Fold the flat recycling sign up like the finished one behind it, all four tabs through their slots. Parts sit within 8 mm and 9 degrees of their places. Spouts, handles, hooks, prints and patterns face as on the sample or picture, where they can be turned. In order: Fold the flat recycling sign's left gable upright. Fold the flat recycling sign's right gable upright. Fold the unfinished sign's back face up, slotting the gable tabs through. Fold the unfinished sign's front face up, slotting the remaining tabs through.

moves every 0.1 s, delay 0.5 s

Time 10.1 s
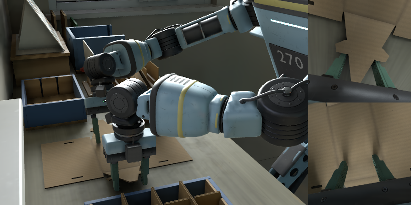C523 R469626468512592462405500469055e512573547 L489626415501600496595501533056e560565389

L493481519502500500500
L492484523507500502500
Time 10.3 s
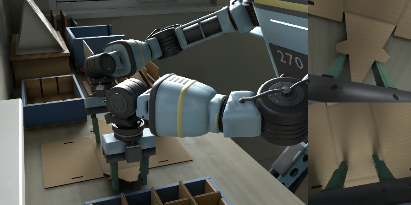C523 R469626468512592462405500469055e512573547 L489626415501600496595501533056e560565389

L491488526513500505500
L490492525517500506500
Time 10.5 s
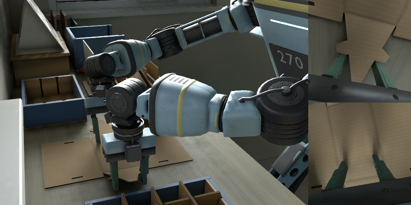C523 R469626469512592462405500469056e512573547 L488624416501600496595501533056e559564391

L491495524518500506500
L491497522517500506500
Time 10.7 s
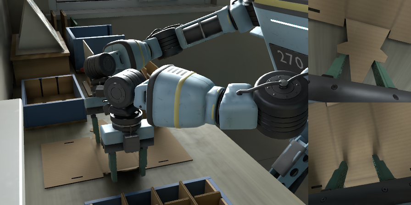C523 R469626469512592462405500469056e512573547 L487619419501600496595500532056e558561393

L492499520515500505500
L493503518513500504500e505514503
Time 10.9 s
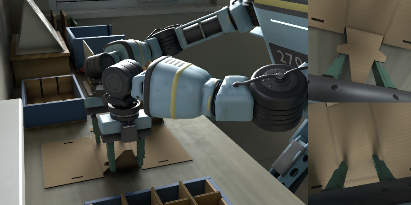C523 R469626469512592462405500469056e512573547 L486615424499600503595500532056e558561393

L494504513511500504500
L499502501
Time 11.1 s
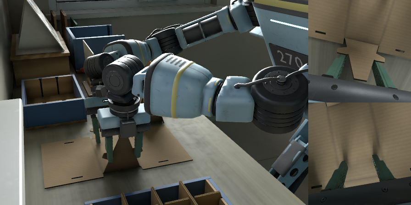C523 R469626469512592462405500469056e512573547 L484614430494599516595500532056e558563392

L503499489501498501500
L505498480500493501500
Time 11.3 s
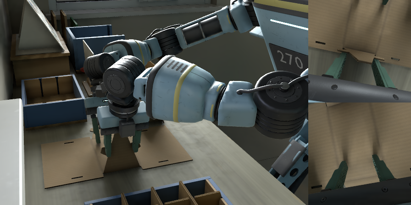C523 R469626469512592462405500469056e512573547 L482613434490596528595500532056e559565391

L507500475500488501500
L508500474501483502500
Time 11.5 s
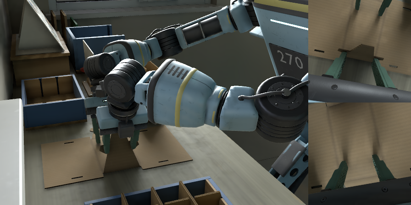C523 R469626469512592462405500469056e512573547 L481614438488592536595500532056e560568392

L508498477502481503512
L506493483502481503500
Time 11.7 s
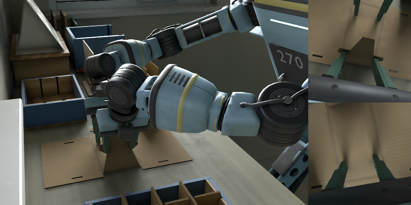C523 R469626469512592462405500469056e512573547 L481614437486591539595500532056e562569389

L504488490502481503519
L502488495502481503500
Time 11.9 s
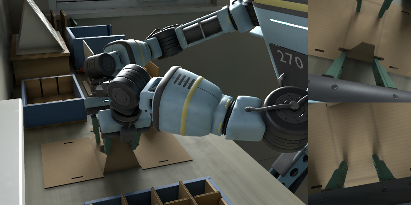C523 R469626469512592462405500469056e512573547 L482613433483591538592501538056e565571384

L501490498502481503504
L500494500502481503500
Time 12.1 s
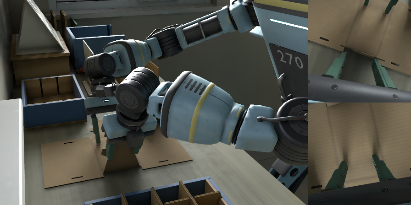C523 R469626469512592462405500469056e512573547 L484613427476590536586503551056e569574377

L499498502501481503500
L499501502501481503500
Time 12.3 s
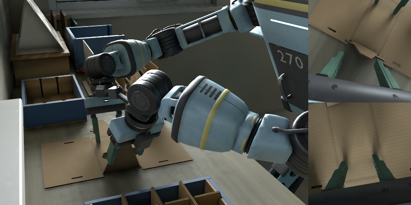C523 R469626469512592462405500469056e512573547 L486611424469589533578504562075e572575373

L499503502502481503500
L500507501502481503500
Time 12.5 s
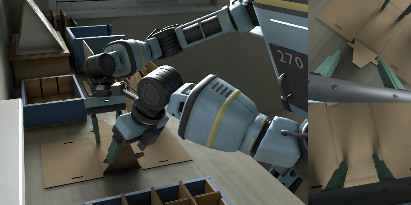C523 R469626469512592462405499469056e512573547 L486608423462588530568505573085e574577372

R500505501501500500500 L500511502502481503500
R498498507505500501500 L499515504502481502500
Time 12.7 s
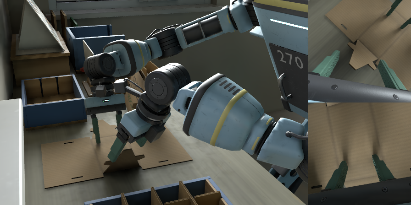C523 R469626469512592462405500469056e512573547 L487607423456586525557505582085e575578372

R496491514509500502500e495487502 L498517505502481503500
R493487521509500503500e495484507 L498518506501481503500
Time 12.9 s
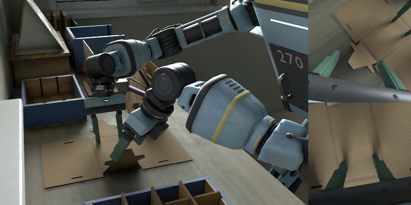C523 R469626469512592462405500469056e512573547 L486607424451585519544506589085e576580372

R491488527509499503500 L499518507501481503494e497506514
R489494532510499503500 L499518507501480503500e493498509
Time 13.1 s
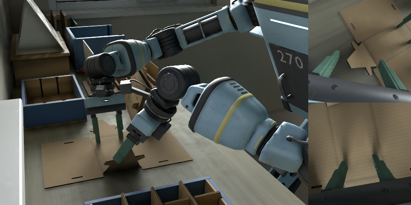C523 R469626469512592462405499469056e512573547 L487609424446583513531505595085e577583374

R488497533510500503500 L498517506502480503496e490494508
R488501535510500503500 L497516506502481503500e489492511
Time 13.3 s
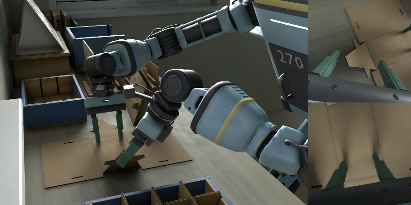C523 R468625470511594467405500469056e512571548 L486612425444582506517504598085e577586377

R488504534510500503500 L496514506502483503482e488491512
R489509531510500503500 L497509506501489502500e490492509
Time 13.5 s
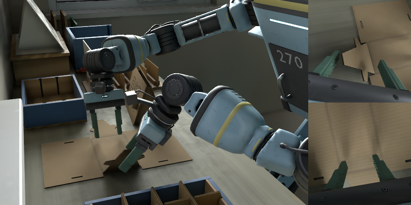C523 R467622475508596473405500469056e511568550 L486616427441581499503504600083e577588381

R491514525509500503500 L498506505500496501475e493494505
R493513517509500503500 L498503505500499500500e495494502
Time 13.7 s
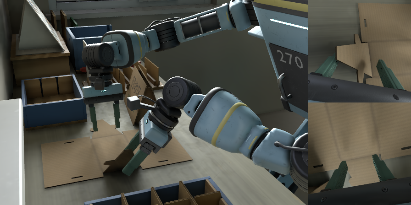C523 R464621482506598480405500469056e511566552 L486620428440579490488503599076e574586382

R497513510509500503494 L499503505500500500472e495494502
R499509504506500502500 L498503506e495494503
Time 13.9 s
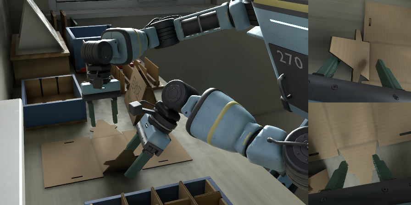C523 R462621490504599487405500469056e511564554 L485623429440578483474501597069e572584385

R500504501502500501481 L498503505500500499477e495494503
L498503506e495494503
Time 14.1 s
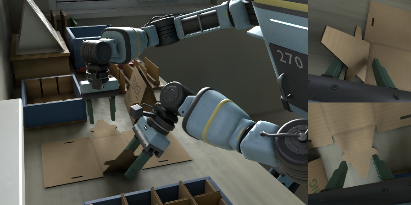C523 R460624496502600495405500469056e511564555 L484625431440577479468500595051e570583386

R502504501 L498502505e496494502
hold
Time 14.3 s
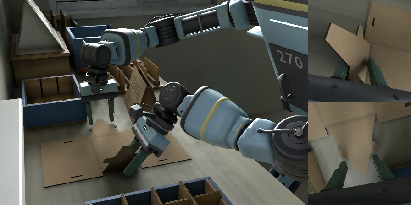C523 R458627500500600501405500469056e511565554 L484625432440577480467500595030e569582387

hold
R502504499500500499495
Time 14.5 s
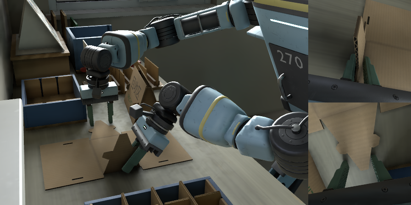C523 R458627500498600504405499469043e511565554 L484626433440577479468500595009e568580387

hold
R502503499
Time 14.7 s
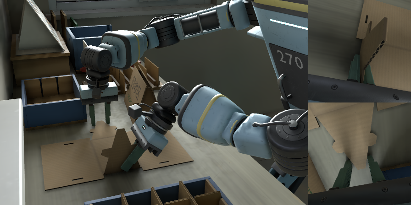C523 R458627500497600504405499469035e511565554 L483626433440577479467501595002e567579387

R501494499 L499503504502500501500e500499499
R501484498 L499504503503500501500e499497498
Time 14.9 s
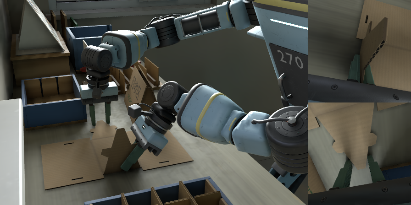C523 R458627500497600505405499469035e511565554 L483626434440577479467501595002e567579388

R501473493498500498500
R503469488495500497500
R505469482493499497500
R507473479492499497500 L499504503
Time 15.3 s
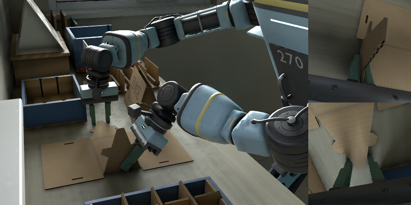C523 R458627501497600505405499469035e511564554 L483626434440577479467501595002e567578387

R507479479493500498500
R506486482495500498522
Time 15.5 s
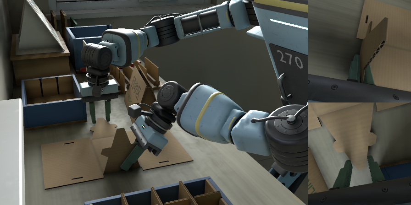C523 R458623501498600505405500469035e510562555 L483626434440577480467499595002e567577387

hold
R500502500
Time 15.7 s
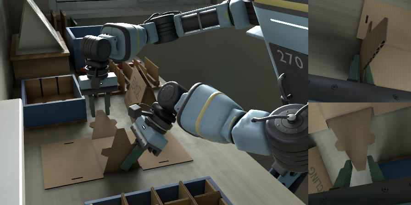C523 R459616498500600501405500469034e510560554 L483626434440577480467499594002e567577387

R496511512502500501500
R493519518505500502500
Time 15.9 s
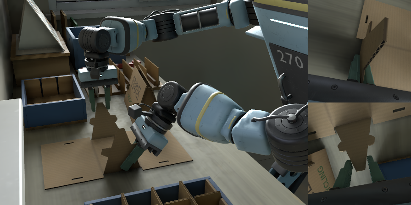C523 R460610494501600496405500469034e509560554 L483626434440577480467499594002e567577387

R494528514506500502500
R497533507505500502500e502508498
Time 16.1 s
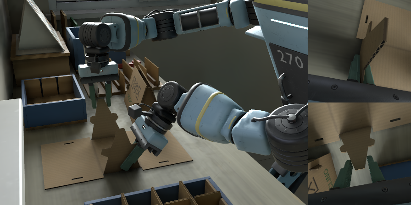C523 R461608491502600494405500469041e509559553 L483626434440577480467499594002e567577387

R500530501504500501500
R501522497503500501500
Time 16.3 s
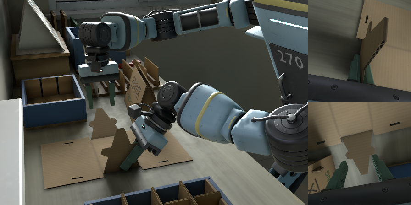C523 R461609492502600494405500469056e509560554 L483626434440577480467498594002e567577387

R501512497
R500505499
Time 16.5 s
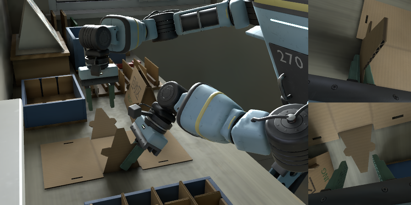C523 R459614496501600498405500469056e510562554 L483626434440577480467498594002e567577387

hold
hold
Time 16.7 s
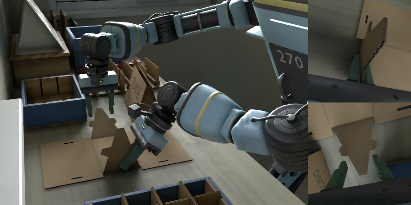C523 R459621497500600502405500469056e510563553 L483626434440577481467498594002e567577387

R501492495
R502483490500499500500
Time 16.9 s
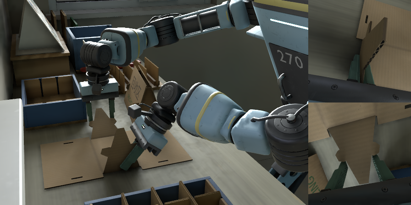C523 R460625496499600503405500469056e510565552 L483626434440577481467498594002e567577387

R503479486
R504480484499500500500
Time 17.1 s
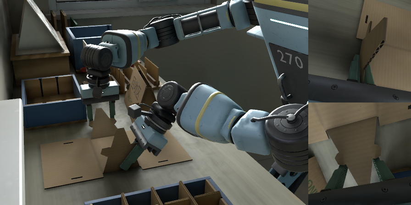C523 R459625496499600504405500469056e510565552 L483626434440577481467498594002e567577387

R505483481493500498500
R507486478488500495500
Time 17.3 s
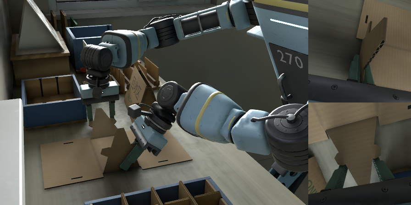C523 R460625496499600504405500469056e510564551 L483626434440577481467498594002e567577387

R508491477485500494500
R508495476483500494500e502504504
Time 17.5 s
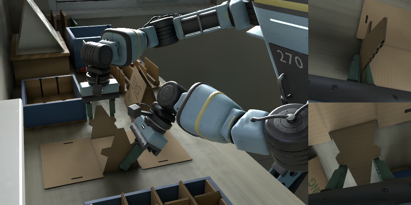C523 R460621493499600504405500468056e509563550 L483626434440577480467498594002e567577387

R507497477482500494500
R506499478483501494500
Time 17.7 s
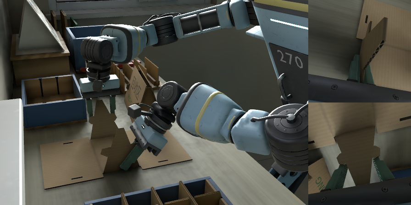C523 R461616489499600502405500468056e509562549 L483626434440577480467498594002e567577387

R507504478484501495500
R508508477486500495500
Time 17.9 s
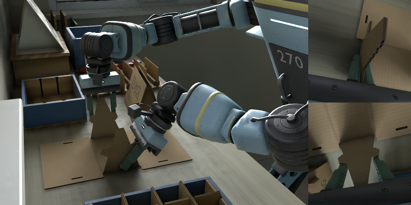C523 R463614485503600492405500468056e509563549 L483626434440577480467498594002e567577387

R508511478491500497500
R507513479
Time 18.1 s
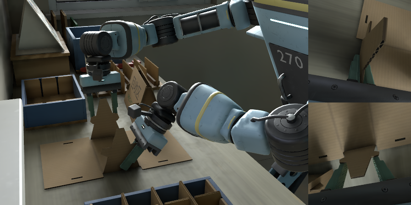C523 R465613479507597479405500468056e509564550 L483626434440577481467498594002e566577387

R505515483
R503516488
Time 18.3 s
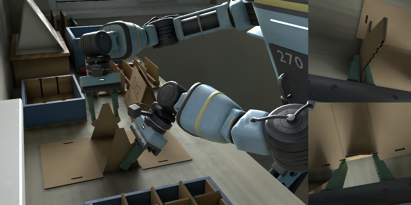C523 R466613475511594467405500468056e511567551 L483626434440577481467498594002e567577387

R502513494
R501508497
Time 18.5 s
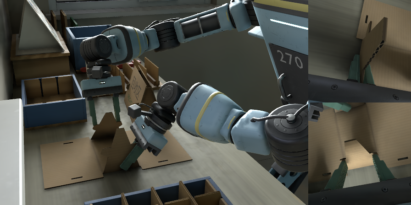C523 R468615470514590458405500468056e511570549 L483626434440577481467498594002e567577387

R500501500
R499494504
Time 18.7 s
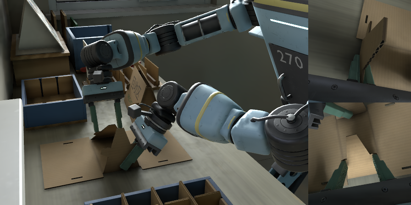C523 R469618465514589457405500468056e511572547 L483626434440577481467498594002e567577387

R495485512
R493480520
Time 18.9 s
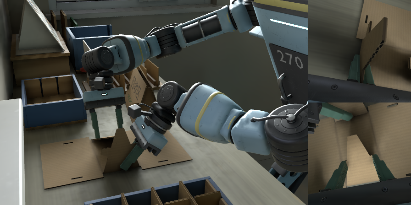C523 R470621463514589457405500468056e512573545 L483626434440577481467498594002e567577387

R490481527 L500503500
R488487530 L500501500e499495497
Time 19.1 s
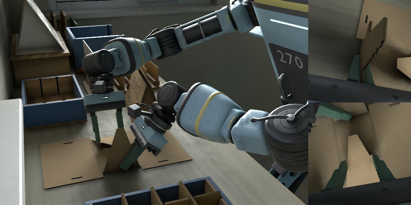C523 R470622463514589457405500468056e512573545 L483626434440577481467498594002e567577387

R486494529499498500500 L500500500e497491497
R484498526499496500500 L501499500e497491496
